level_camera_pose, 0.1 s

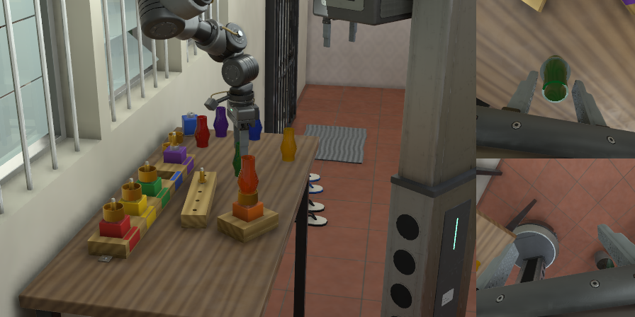R 321 454 2159, 0 100 0, 76 0 65, 110. L 3 633 1672, 0 100 0, -25 0 97, 48. Base. Camera 1511, 0 37 93, 100 1 0
R580613790500600500576500565110 L501658668500600500475500597048 B500500500

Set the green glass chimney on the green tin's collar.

L501659668500600500475500597026
